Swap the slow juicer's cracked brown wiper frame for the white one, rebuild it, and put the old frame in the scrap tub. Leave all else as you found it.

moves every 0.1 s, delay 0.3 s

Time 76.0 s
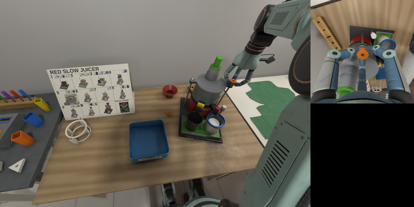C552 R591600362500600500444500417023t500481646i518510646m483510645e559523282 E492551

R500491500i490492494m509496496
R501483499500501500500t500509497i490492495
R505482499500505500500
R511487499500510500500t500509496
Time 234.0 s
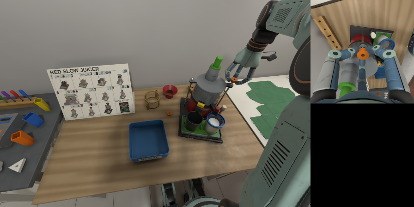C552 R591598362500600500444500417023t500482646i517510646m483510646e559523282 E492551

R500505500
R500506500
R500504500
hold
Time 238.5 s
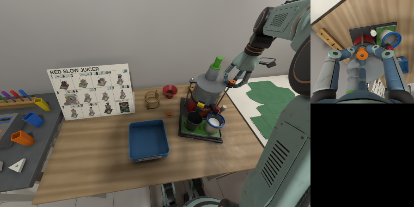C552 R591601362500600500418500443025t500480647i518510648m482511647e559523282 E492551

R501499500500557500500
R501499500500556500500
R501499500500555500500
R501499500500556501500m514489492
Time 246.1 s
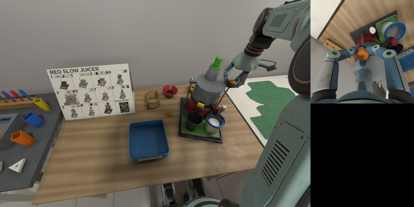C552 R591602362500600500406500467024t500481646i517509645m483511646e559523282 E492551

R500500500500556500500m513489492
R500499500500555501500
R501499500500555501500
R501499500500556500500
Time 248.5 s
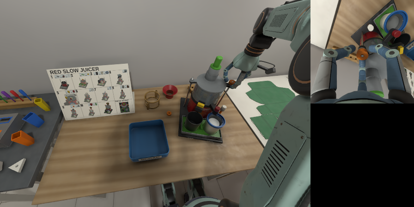C552 R591602362500600500404500472038t500473647i523514647m477513647e559523282 E492551

R500500500501500499500t500513500i490494500m510495500
R500501500500529500500t500501499i498499499m502499499
R500502500499549501500t500505496i493496495m507495495
R500502499499555500500t500510493i486493491m512491491
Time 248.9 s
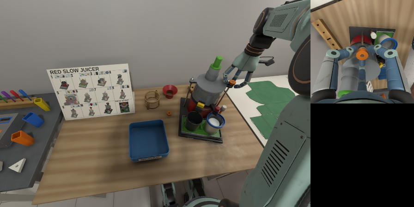C552 R591602362500600500440500420027t500480647i519511647m481511647e559523282 E492551

R501501499500556500500t500512493i485493491m513490491
R501500500500557500500m513490493
R501499500500556500500t500510495i487493493m512490493
R500499500500556500500
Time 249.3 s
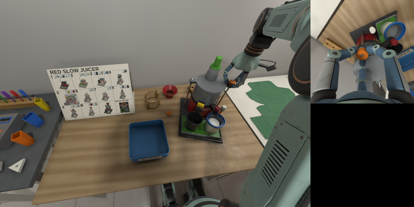C552 R590602362500600500406500467024t500481646i518509646m483511646e559523282 E492551

R500499500500556500500
R501499500500557500500
R501499500500556500500i485495493m512489493
R500499500500556500500i482500493
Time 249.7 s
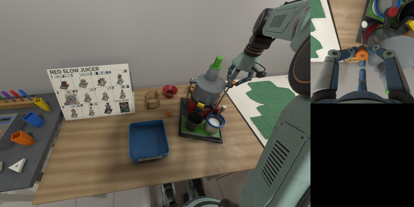C552 R591602362500600500412500548023t500481645i517510646m483511645e559523282 E492551

R500499501500556500500i481506494m512487493
R501499501501557500500i482508494m512487492
R501499501501548500500t500505498i491500497m508493496
R502499501500527500500t500501499i499499499m503501499
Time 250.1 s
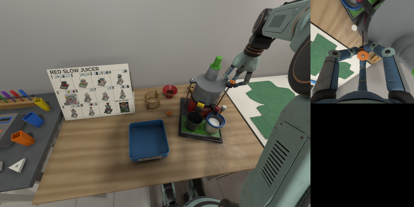C552 R591602362500600500477500597022t500482645i519501644m483512645e559523282 E492551

R503499501500509500500t500498500i503498500m501503500
R502500500t500497500i504501500m498504500
Rt500497500i503502500m497504500
Ri502502500m498502500
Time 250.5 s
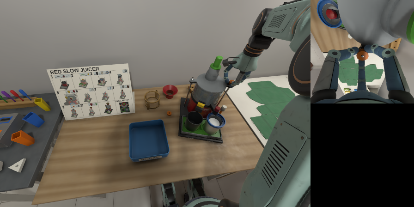C552 R590602362500600500540500591023t500481645i519503645m481509646e559523282 E492551

Rt500498500
R500500500500491500500
R500500500500472500500
R500500500500455500500
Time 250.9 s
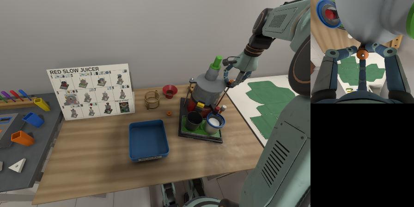C552 R591602362500600500542500591031t500477646i523504645m479513646e559523282 E492551

R500500500500448500500
R500500500500448500500
R500500500500449500500t500499500i501502500m499500500
R500500500500449500500t500498500i501505501m498500500
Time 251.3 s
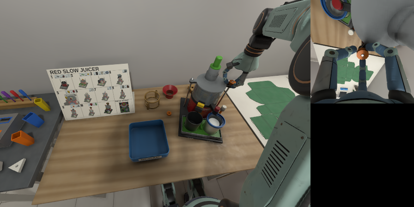C552 R591602362500600500505500600032t500476646i523504645m479513646e559523282 E492551

R500500500500448499500t500497501i500507502m498500501
R500500500500448499500i500506502
R499500500500447500500t500498501i500505501m499500501
R500500500500448500500
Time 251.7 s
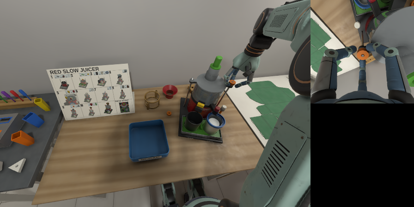C552 R591602362500600500434500575034t500476646i524506645m478513646e559523282 E492551

R500500500500449500500
R500500500500457499500t500509500i491495500m509495500
R500500500500476499500t500512500i489494500m511494500
R500500500500500500500t500512500i489494500m508496500
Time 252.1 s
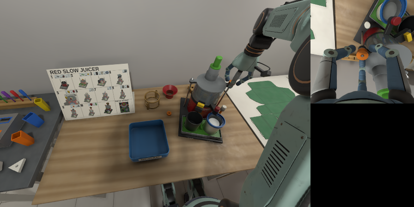C552 R591602362500600500400500506038t500473647i524513647m477514647e559523282 E492551

R500500500500526500500t500502499i496498498m506498497
R500501500500545500500t500505496i490495494m511495494
R500501500500552501500t500509494i484492490m516490490
R500500500500552501500t500511494i482491490m516490490
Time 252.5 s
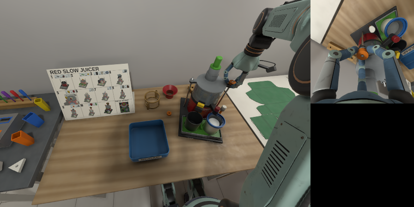C552 R591602362500600500405500470025t500481648i519510648m481510649e559523282 E492551

R500499500500552500500i483492491
R500499500500551500500m515490491
R501499500500551500500i483493491m515490492
R501499500500552500500t500509496i483497492m513491493
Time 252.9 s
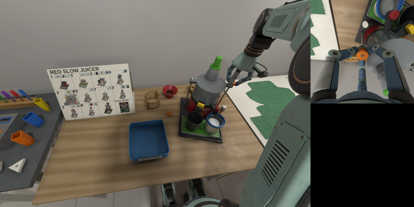C552 R591602362500600500409500541023t500481646i518509647m483510647e559523282 E492551

R500499500500552500500t500510496i480501492m514488492
R500499501500552500500i478506492m514487491
R500499502501553500500t500508496i479511494m513485491
R501499502501544500500t500505497i488504497m509491495
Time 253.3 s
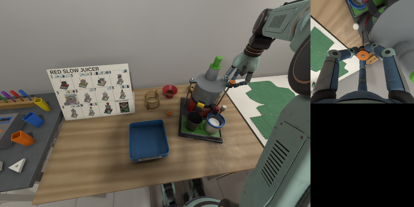C552 R591602362500600500463500593023t500482645i521501645m483512646e559524282 E492551

R502499501500524500500t500502499i499498499m503501499
R503500501500500500500t500499500i503498500m501503500
R502500500500472500500t500497500i505499500m499505500
R501500500500452500500t500495500i506504501m495505500
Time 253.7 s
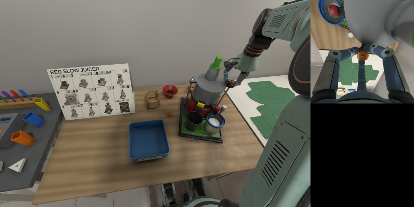C552 R590602362500600500535500594022t500482646i518502644m480509647e559523282 E492551

R501500500500445500500t500493500i506508501m495503500
R500500500500444499500t500494500i505509502
R500500500500445499500i504509502m498500500
R500501500500445500500i502509502m499499500
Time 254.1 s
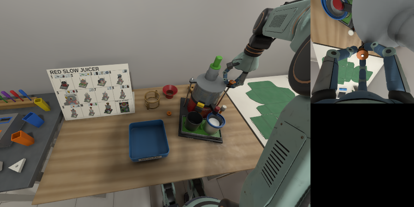C552 R591602362500600500503500600030t500478646i523501645m480513647e559523282 E492551

R500501500500445500500i500510501
R500500500500446500500i499508501
R499500500500444499500i499503500
R500500500500454499500t500508501i492494500m509495500
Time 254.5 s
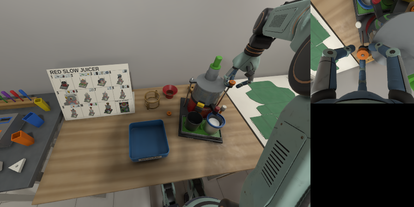C552 R591602362500600500428500569040t500472646i526511646m476514647e559523282 E492551

R500500500500473500500t500511501i490491500m511494500
R500500500500500500500t500511500i490491499m511494499
R500500500500529500500i493494499m501499499
R500500499500548500500t500503499i497498499m504497498
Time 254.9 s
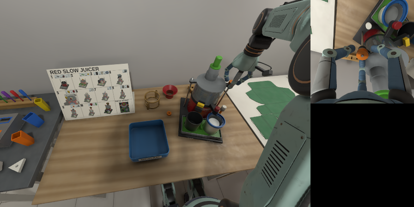C552 R591602362500600500400500499039t500473646i524517647m477513647e559523282 E492551

R500500499500554500500t500508496i491495495m510493495
R500500500500556500500t500513494i485492492m517489491
R500500500500555501500t500515493i482490490m520488489
R500500500500555501500t500511495i484495493m514490493
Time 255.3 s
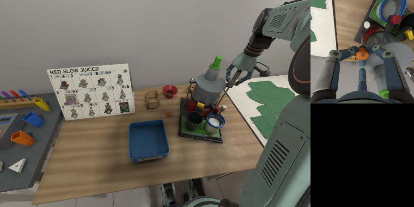C552 R591602362500600500405500530025t500480648i518511648m482511648e559523282 E492551

R500500500500556500500t500511495i481499492m515489492
R499500501500555500500t500512495i476503491m516487491
R499500502501555500500t500512495i476509492m518484489
R500500502500547500500t500507497i487504497m511490494
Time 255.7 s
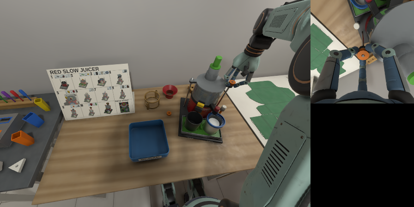C552 R591602362500600500458500591024t500482647i522503647m484511647e559524283 E492551

R501500502500526500500t500501499i499500500m503500499
R502500502500509500500t500498500i503499501m501503500
Rt500497499i505502500m499504499
Rt500493499i507507500m495505499
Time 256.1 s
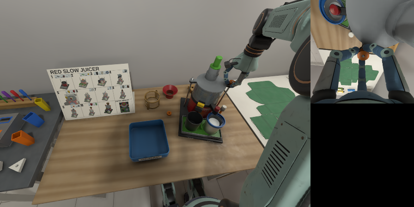C552 R590602362500600500534500594021t500483647i518500645m481510648e559523282 E492551

Rt500491499i508510501m493504499
Rt500493500i505515502m495501500
Rt500497500i504513502
R500501500500488500500i502513502m500499500
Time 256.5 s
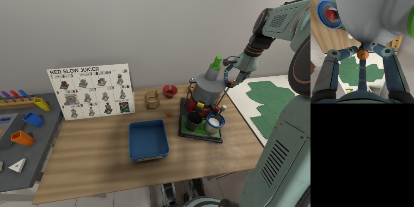C552 R591602362500600500542500591029t500478646i523500644m481513647e559524282 E492551

R500501500500466500500i501510502
R500501500500450500500i500508502
R500501500500445499500
R500502500500444499500i501502501
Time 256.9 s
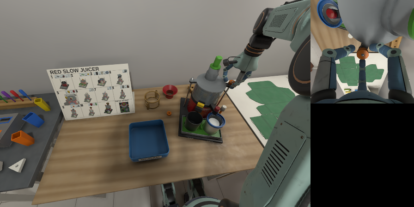C552 R591602362500600500535500594041t500472646i526514646m476514647e559523283 E492551

R499502500500444499500
R500502500500444499500i501499501
R500502500499444499500i502497501
R500502499499444499500i502496501
